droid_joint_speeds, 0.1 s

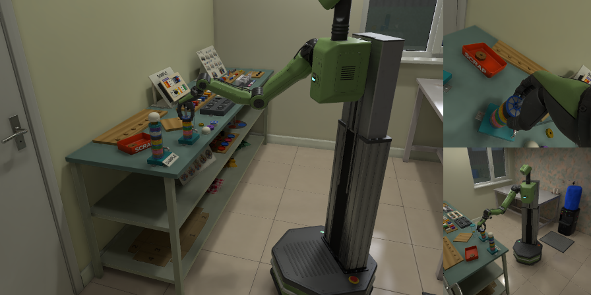R joints 38 22 75 -82 29, 649 -383 136, 0 0 -100, 79 -61 -1, 42, tips 15 17 125, 24 74 126, 6 74 126, -10 43 56. Torso joints 727. Base. Camera 722 1327 741, -13 -90 -42, -99 16 -2

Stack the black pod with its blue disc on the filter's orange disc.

[0.01, 0.00, 0.03, -0.04, 0.00, 0.65, -0.004, -0.091, 0.019, 0.007, 0.036, 0.010, 0.001, 0.045, 0.020, 0.000, 0.000, 0.000, -0.001, 0.000, 0.000, 0.00]
